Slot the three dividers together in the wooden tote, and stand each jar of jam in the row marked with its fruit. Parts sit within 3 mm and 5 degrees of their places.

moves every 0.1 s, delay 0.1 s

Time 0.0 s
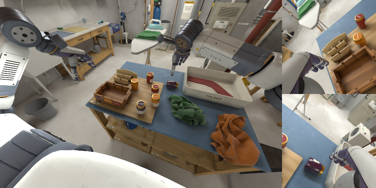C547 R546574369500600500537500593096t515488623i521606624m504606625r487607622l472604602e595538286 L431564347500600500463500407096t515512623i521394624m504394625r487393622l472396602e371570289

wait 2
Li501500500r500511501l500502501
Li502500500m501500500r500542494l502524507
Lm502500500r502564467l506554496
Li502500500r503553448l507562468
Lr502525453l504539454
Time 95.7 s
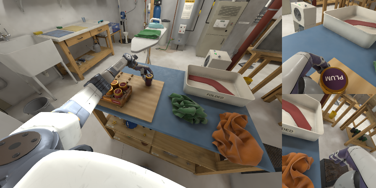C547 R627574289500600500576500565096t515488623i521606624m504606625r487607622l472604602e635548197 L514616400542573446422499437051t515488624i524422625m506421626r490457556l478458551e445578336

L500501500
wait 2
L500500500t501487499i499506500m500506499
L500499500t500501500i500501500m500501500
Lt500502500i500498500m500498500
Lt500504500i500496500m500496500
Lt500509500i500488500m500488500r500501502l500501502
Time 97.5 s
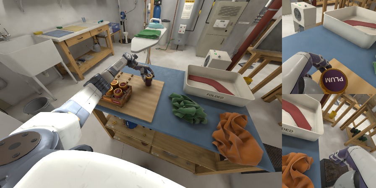C547 R627574289500600500576500565096t515488623i521606624m504606625r487607622l472604602e635548197 L514612400541574447422499438071t515496625i524410626m506410626r490459566l478461559e444577336

L501473499512504507500t500493500i499503500m500504499r500500499l501500499
L502481498518507511500t500501500i500501500m500500499r500501500l501500500e485486503
L503488497523509514500e485488502
L503491496525510515500r500500501e485489501
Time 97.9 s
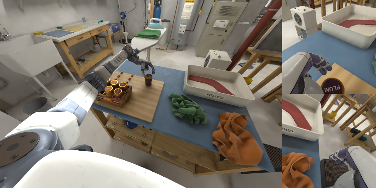C547 R627574289500600500576500565096t515488623i521606624m504606625r487607622l472604602e635548197 L514605400529587460417501444066t515493625i524411626m506412625r490460566l479461559e438572337

L503491496525510515500
L503492496524509514500
L502495497520507512500
L502499498514505508500
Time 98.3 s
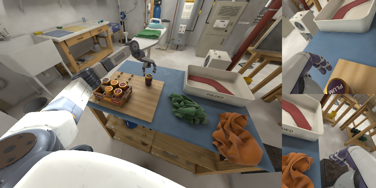C547 R627574289500600500576500565096t515488623i521606624m504606625r487607622l472604602e635548197 L514602399506599491410501456070t515496625i524411626m506410625r490460566l479461559e433569337

L500501499507503504500
hold
hold
hold
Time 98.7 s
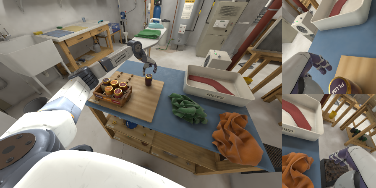C547 R627574289500600500576500565096t515488623i521606624m504606625r487607622l472604602e635548197 L514602399500600501409500459070t515496625i524411626m506410625r490460566l479461559e432568337

L500508499
L500515499
L499519500
L499517501
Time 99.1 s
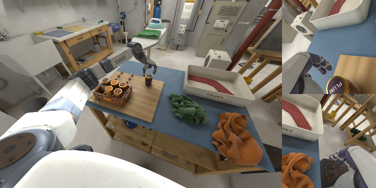C547 R627574289500600500576500565096t515488623i521606624m504606625r487607622l472604602e635548197 L514606399500600500409500459070t515496625i524411626m506410625r490460566l479461559e432571337

L500511500
hold
hold
hold
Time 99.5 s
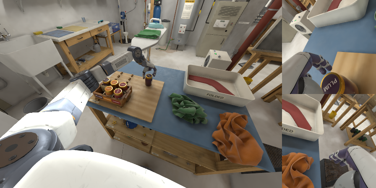C547 R627574289500600500576500565096t515488623i521606624m504606625r487607622l472604602e635548197 L514609399500600500409500459070t515496625i524411626m506410625r490460566l479461559e432572336

L500500500t500496500i500503500m500505501
hold
Li500503500m500505501
Lt500497500i500504500m500505500
Lt500496500m500505500
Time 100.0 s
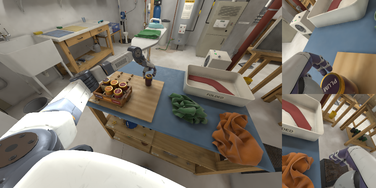C547 R627574289500600500576500565096t515488623i521606624m504606625r487607622l472604602e635548197 L514609399500600500409500459063t515492625i524414626m506416626r490460566l479461559e432572336

Li500504500m500506500
Lt500496500i500504500m500506500
Lt500496500i500505500m500506500
Lt500496500i500505500m500506500
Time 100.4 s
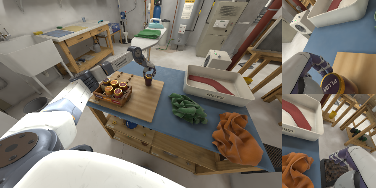C547 R627574289500600500576500565096t515488623i521606624m504606625r487607622l472604602e635548197 L514609399500600500409500459051t515487625i524420626m506423626r490460566l479461559e432572336

Lt500496500i500505500m500501500
Lt500501500i500506500m500500499
Lt500500499i500501500m500502499
Lt501492499i499504499m500507498r500500499l500500499
Lt501481497i499508498m500511497r500500497l500500497
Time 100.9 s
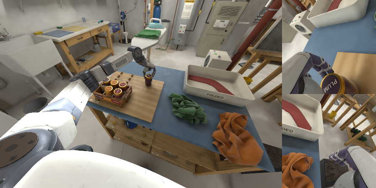C547 R627574289500600500576500565096t515488623i521606624m504606625r487607622l472604602e635548197 L514609399500600500409500459048t515487624i524423626m506424625r490460566l479461559e432572336

L499499500t502475496i499511498m500513497
L499492499i499511498r500500497
L496482498i499512498m500513497r500500497l501499498
L487469495l501499498
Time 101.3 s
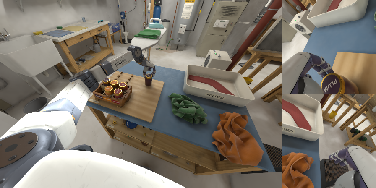C547 R627574289500600500576500565096t515488623i521606624m504606625r487607622l472604602e635548196 L513605398500600500409500459045t515485624i524424625m506425626r490460562l479460556e431571336

L474461491r500500497l501499498
L463461486t501476495r500500497l500500498
L456465483
L452472482r500499497l500500498e457486486
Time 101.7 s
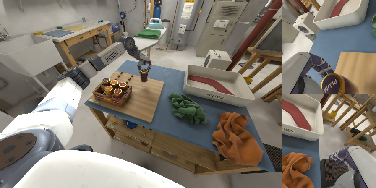C547 R627574289500600500576500565096t515488623i521606624m504606625r487607622l472604602e635548197 L497590393500600501409501459045t515485624i524425625m506426626r490460559l479460553e418566334

L451475481
L451477481
L449478481r500499499l500499499
L449480481
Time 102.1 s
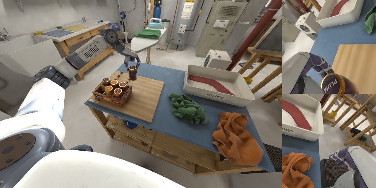C547 R627574289500600500576500565096t515488623i521606624m504606625r487607622l472604602e635548197 L479582386500600501409501459045t515485624i524425625m506425626r490459557l479460552e400562325

L448482480
L448483480r499499499l500499499
L448483480
L448483480
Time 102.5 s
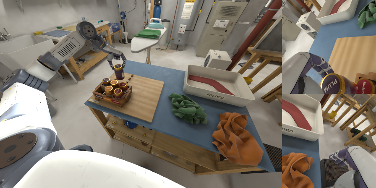C547 R627574289500600500576500565096t515488623i521606624m504606625r487607622l472604602e635548197 L458575378500600501409501459045t515485624i524425625m506425626r490458556l478458551e385558313

L448486480
L449494481
L451505482
L461523485
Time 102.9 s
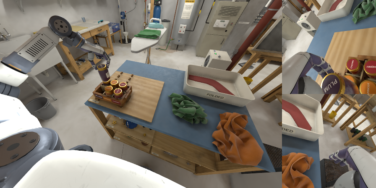C547 R627574289500600500576500565096t515488623i521606624m504606625r487607622l472604602e635548197 L436573370500600501409501459045t515485624i524425625m506425626r490458556l478458551e373553297

L473536490
L487535495
L495524498
L500512499
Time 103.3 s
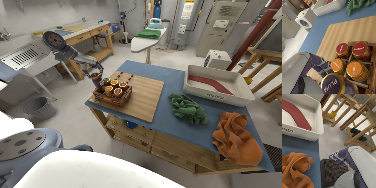C547 R627574289500600500576500565096t515488623i521606624m504606625r487607622l472604602e635548197 L429587367500600500409500459045t515485624i524425625m506426626r490458556l478458551e369549288

hold
hold
L500499500
hold
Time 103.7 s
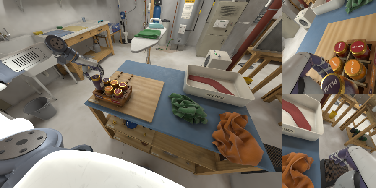C547 R627574289500600500576500565096t515488623i521606624m504606625r487607622l472604602e635548197 L429588367500600500409500459045t515485624i524425625m506425626r490458556l478458551e369549288

L500499501500500501500
L501500501501500502500
L501503501502500503500
L501509500
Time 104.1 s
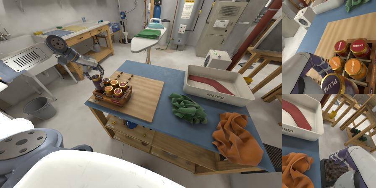C547 R627574289500600500576500565096t515488623i521606624m504606625r487607622l472604602e635548197 L429589368497600502409498459045t515485624i524425625m506425626r490458556l478458551e369549289

L500515500
L500521500
L500524500
L500526499
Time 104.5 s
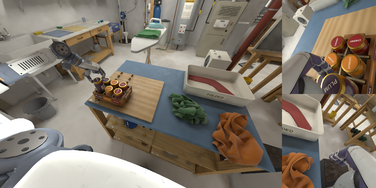C547 R627574289500600500576500565096t515488623i521606624m504606625r487607622l472604602e635548197 L429597368497600502409498459045t515485624i524425625m506425626r490458556l478458551e369549288

L500523499
L500520499
L500514500
L500510500
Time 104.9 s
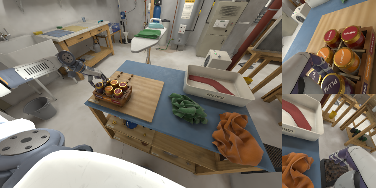C547 R627574289500600500576500565096t515488623i521606624m504606625r487607622l472604602e635548197 L429606368497600502409498459045t515485624i524425625m506426626r490458556l478458551e369550288

L501505500
L501502500
hold
L500501499
hold
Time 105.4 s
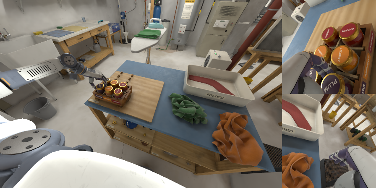C547 R627574289500600500576500565096t515488623i521606624m504606625r487607622l472604602e635548197 L429607368497600502409498459045t515485624i524425625m506425626r490458556l478458551e369550289

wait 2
L500500500t500488498i499506499m500506498
Lt501500500i500501500m500501500
L500499500t500502500i500498500m500498500
Lt500504500i500495500m500496500
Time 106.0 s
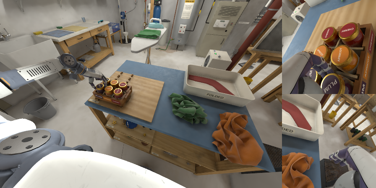C547 R627574289500600500576500565096t515488623i521606624m504606625r487607622l472604602e635548197 L429607368497600502409498459048t515487624i524424625m506425626r490458556l478458551e369550288

Lt500508500i500490500m500488500r500501502l500501501
Lr501503503l501503503
Lt500503500m500493500r500501506l500501504
Lr500501504l500501503
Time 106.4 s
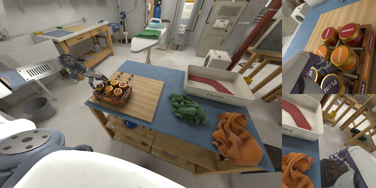C547 R627574289500600500576500565096t515488623i521606624m504606625r487607622l472604602e635548197 L429607368497600502409498459065t515494624i524414625m506414626r490460559l478460553e369550289

Lt500498500i499500500r500500503l500499504
L500496500r500500502l501501504
L500489500r500500502l501501504
L499476499r500500502
